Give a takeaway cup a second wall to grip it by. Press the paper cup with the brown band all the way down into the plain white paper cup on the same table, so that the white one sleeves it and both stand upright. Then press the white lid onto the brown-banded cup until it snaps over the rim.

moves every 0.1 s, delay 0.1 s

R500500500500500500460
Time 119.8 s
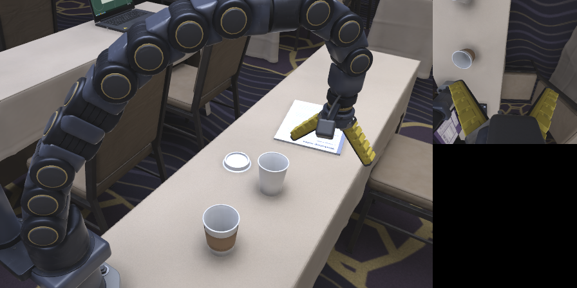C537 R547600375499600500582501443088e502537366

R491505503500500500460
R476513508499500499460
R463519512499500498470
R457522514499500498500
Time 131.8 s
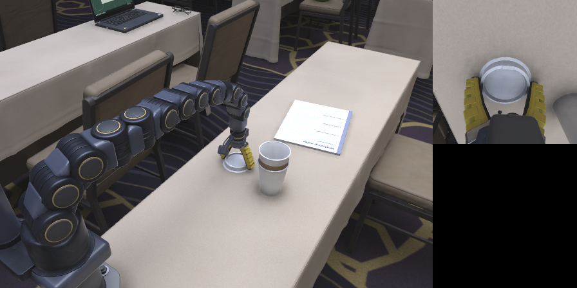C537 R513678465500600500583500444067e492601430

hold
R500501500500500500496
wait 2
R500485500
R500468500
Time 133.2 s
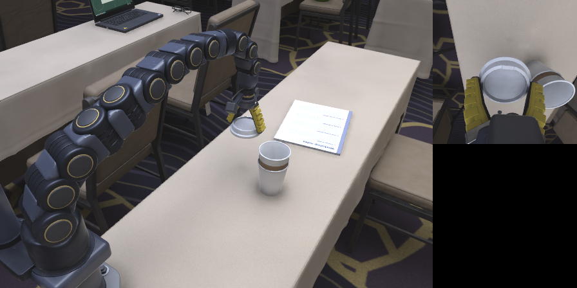C537 R519639458500600500583500444066e491571424

R531484465
R532490465
R528497469
R522502475
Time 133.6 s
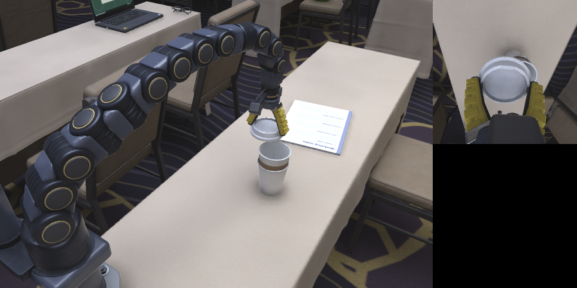C537 R532633443500600500583500444066e498565414

R511503486
hold
hold
R500501500
hold
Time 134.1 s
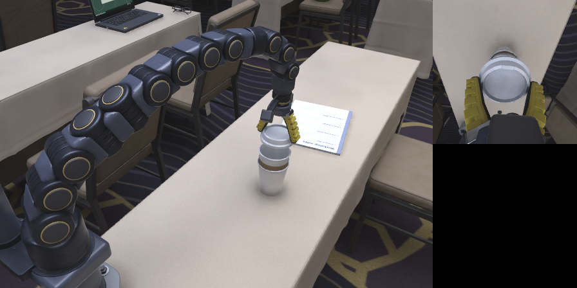C537 R537634438500600500583500444066e502565409

R500500500
R499505499
R497514496
R497519496
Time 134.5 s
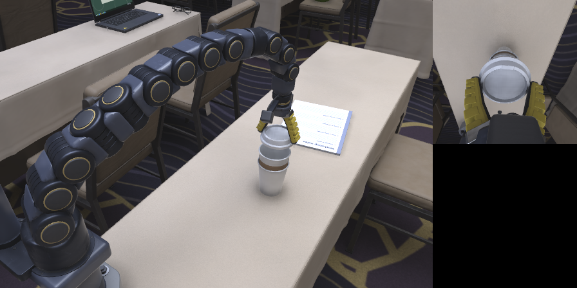C537 R537635438500600500583500444066e502565409

R499517498
R499512500
R500508500
R500505500
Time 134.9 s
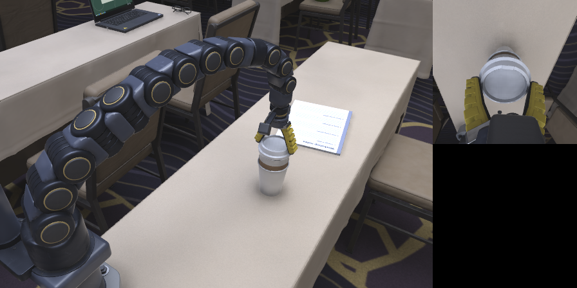C537 R536642437500600500583500444066e503568410

hold
R500501500
hold
hold
R500501500500500500510
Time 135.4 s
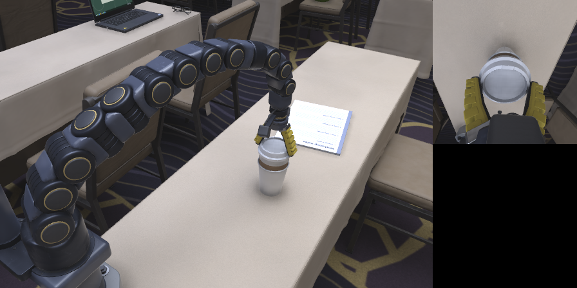C537 R536643437500600500583500444066e503569410

R500501500500500500508
hold
hold
R500494500
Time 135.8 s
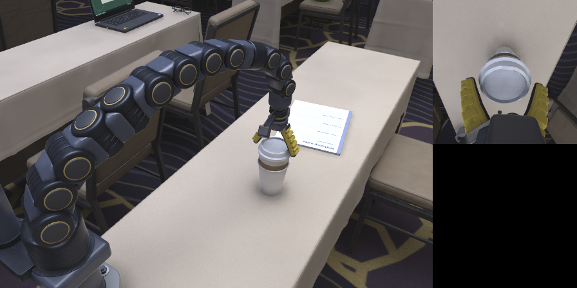C537 R536644437500600500583500444074e503569410

R500483499
R501481499500500500478
hold
R500499500
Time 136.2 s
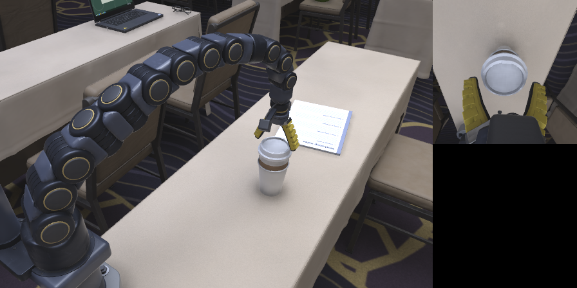C537 R536639437500600500583500444070e502566409

hold
hold
hold
R500503500
R500507500
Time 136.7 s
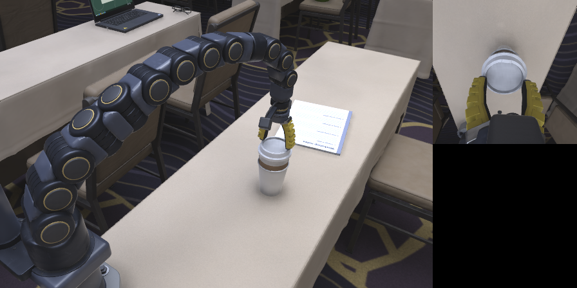C537 R536638437500600500583500444054e502566409

R499508500
R499508499
R499510499500500500497
R499513499
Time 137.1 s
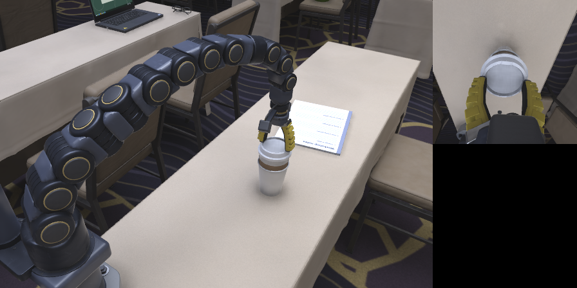C537 R536640437500600501583500444054e502567409

hold
hold
hold
hold
R499495499
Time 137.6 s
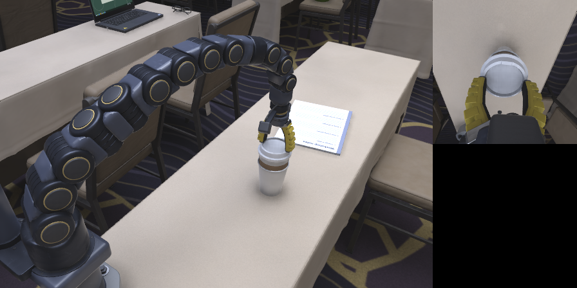C537 R536640437500600501583500444055e502567409

R499476499499501501532
R500457500
R500450500500500500500
R499453499
